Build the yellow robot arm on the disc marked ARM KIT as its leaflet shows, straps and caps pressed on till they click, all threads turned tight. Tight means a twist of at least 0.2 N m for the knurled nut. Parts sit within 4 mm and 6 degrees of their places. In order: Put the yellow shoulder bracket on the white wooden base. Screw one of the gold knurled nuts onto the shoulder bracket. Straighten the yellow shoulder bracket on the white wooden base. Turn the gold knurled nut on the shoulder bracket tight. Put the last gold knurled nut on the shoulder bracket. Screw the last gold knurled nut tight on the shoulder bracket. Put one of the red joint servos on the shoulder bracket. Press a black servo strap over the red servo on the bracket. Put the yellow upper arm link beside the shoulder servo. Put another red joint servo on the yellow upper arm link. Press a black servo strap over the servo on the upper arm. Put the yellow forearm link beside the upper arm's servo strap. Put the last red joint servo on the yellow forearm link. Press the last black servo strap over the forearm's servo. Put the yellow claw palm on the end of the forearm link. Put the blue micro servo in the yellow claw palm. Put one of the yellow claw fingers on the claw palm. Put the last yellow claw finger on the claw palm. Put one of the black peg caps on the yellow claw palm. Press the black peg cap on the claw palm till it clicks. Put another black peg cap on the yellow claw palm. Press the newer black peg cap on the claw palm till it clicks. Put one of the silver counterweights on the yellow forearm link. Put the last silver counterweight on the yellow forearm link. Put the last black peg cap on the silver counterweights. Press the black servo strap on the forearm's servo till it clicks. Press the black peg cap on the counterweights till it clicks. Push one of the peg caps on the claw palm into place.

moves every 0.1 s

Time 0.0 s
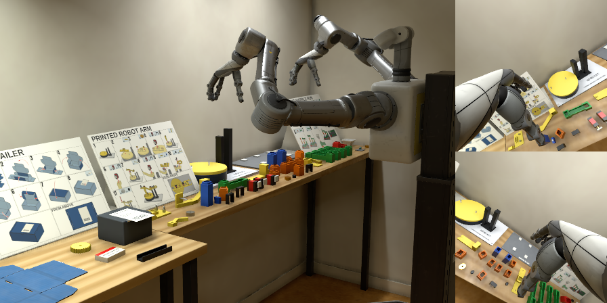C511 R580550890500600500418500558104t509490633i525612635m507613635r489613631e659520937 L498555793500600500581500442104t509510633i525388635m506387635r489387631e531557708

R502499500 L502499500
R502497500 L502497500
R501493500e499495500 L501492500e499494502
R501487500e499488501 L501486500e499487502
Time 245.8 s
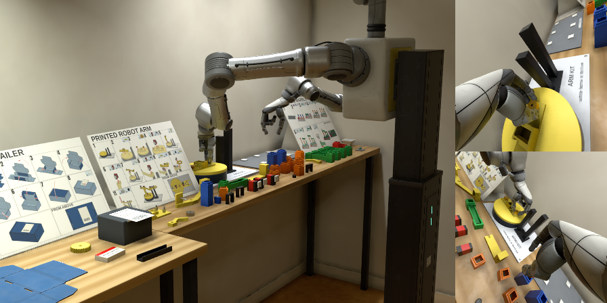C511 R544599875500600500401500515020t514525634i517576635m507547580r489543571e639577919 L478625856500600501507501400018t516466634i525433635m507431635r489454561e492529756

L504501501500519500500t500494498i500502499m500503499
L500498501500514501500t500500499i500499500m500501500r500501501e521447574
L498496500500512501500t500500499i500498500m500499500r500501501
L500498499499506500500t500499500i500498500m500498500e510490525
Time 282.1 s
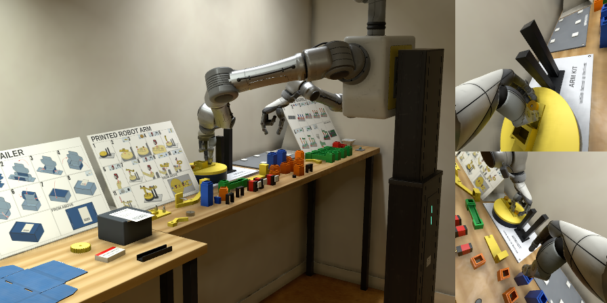C511 R544599875500600500401500515020t514525634i517576635m507547580r489543571e640576919 L478626857501600500523499403024t515470634i526431635m507428635r489456563e493540751

L501499499501465501500
L501500500500455501500
L501500501500446501500e516541518
L501500501501442501500i499500500
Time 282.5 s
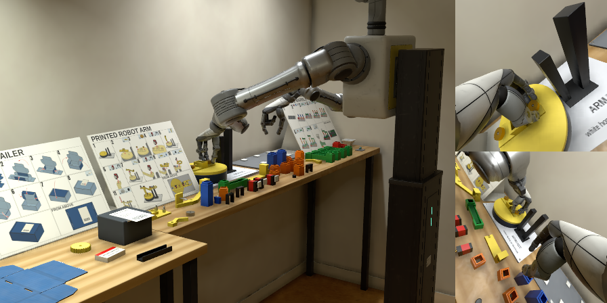C511 R544600875500600500401500515020t514525634i517576635m507547580r489543571e640576919 L478625857500600501580500441025t515470634i526430636m507428635r489456563e499558751

L502500501500446501500t500497500i500502500m500501500r500501508e518528540
L503500500499459500500t500499500i500501500m500499500
L503499500499477501500t500494499i500504499m500502500r500500505
L502500499498500501500t501488497i499506498m500505498r500499498
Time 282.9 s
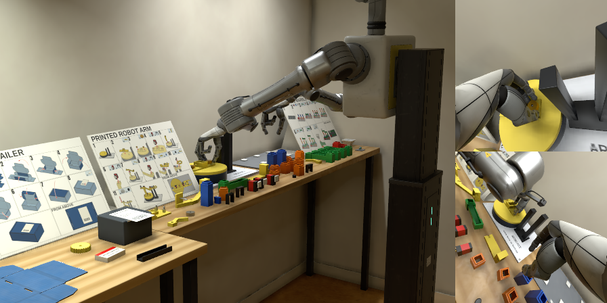C511 R544600876500600500401500515020t514525634i517576635m507547580r489543571e640576919 L478625857500600502599501486021t516467634i526432635m507429635r489456570e505567763

L501500498499521500500t502483495i499509497m500508497r500500497
L501500498499539500500t500490497i499506498m500505498r500500497e486481472
L500499498499552500500t500489497i499506499r500500497
L500499498500558500500t501487496i499507498m500506498r500500497e483466471
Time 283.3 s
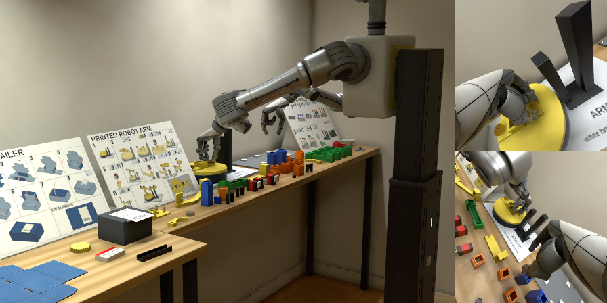C511 R544599875500600500401500515020t514525634i517576635m507547580r489543571e640576919 L479626857499600499572500431018t516466634i526433635m507430634r489456566e500560753

L500499498501556499500t501485495r500499497
L500499498501545499500t501485496r500499497
L500499499501535499500t501486496r500499497
L500499499501531499500t501486496
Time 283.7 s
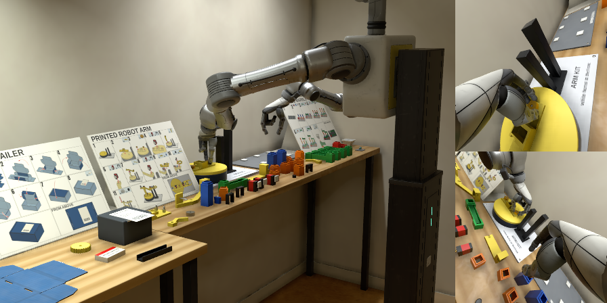C511 R544599875500600500401500515020t514525634i517576635m507547580r489543571e640576919 L479626857499600500517500401018t516466634i526434635m507431634r489455562e494544750

L500499499500529499500t501487496i498505498r500499498
L499498499500525500500t500488497m499504499
L499498500500519500500t500487497r500499499
L500498500500510500500t501487496i499507498m500505498
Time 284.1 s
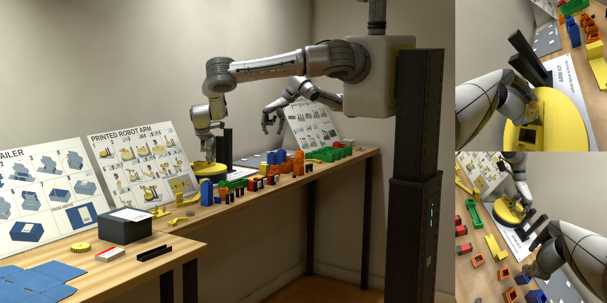C511 R544599875500600500401500515020t514525634i517576635m507547580r489543571e640576919 L478626856500600500484500401018t516466634i525433635m506431634r489454560e492532757

Lt501486496
Lt500487496
Lt500488496
L501499499t500488496
Lt500488496i499506498
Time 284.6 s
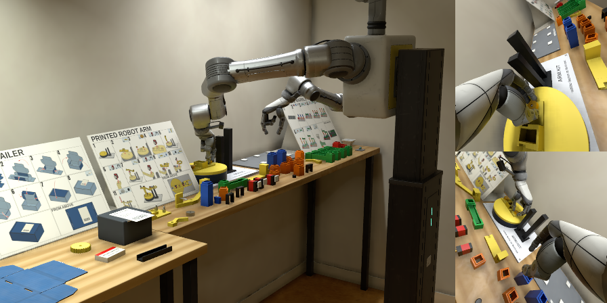C511 R544599875500600500401500515020t514525634i517576635m507547580r489543571e640576919 L478626856500600500483500401018t516466633i526433635m507430634r489454560e492532758

L501499500t500488497
Lt500488497
L501499499t500488497
Lt500488497i499506499
Lt500488497
Lt500488496
Lt500490497i499506498m499505499
L501499500t500496499i499502499m500502499
L500499501t500501500i500499500m501500500
L499499500500492500500m500499500
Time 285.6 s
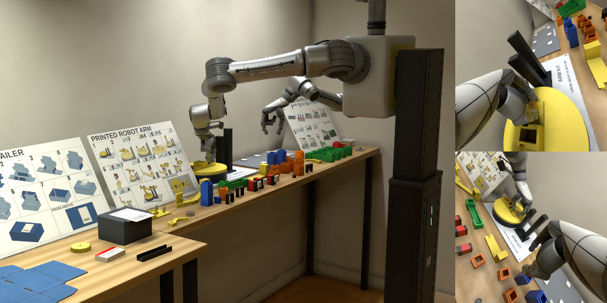C511 R544599875500600500401500515020t514525634i517576635m507547580r489543571e640576919 L478626856500600500483500401020t516467634i526432635m507430635r489454560e492532758

L500499500500482500500i500499500m500499500e500505493
L503499500500475500500t500501500i500499500m500499500
L504500500501470500500i500499500m500499500
L502500500501467501500
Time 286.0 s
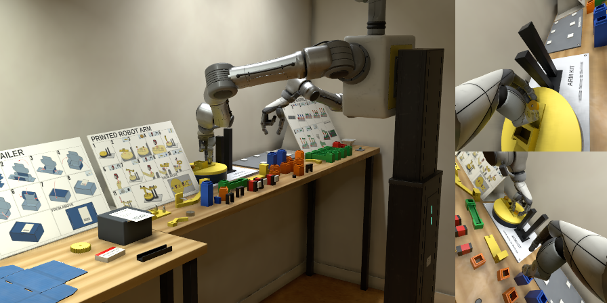C511 R544599875500600500401500515020t514525634i517576635m507547580r489543571e640576919 L478626857500600500518500402023t515469634i526431635m507428635r489454560e493539751

L501500499501463501500
L502500500501454501500
L502500501501446500500m500501500
L501499501500442500500m500502500e517534533
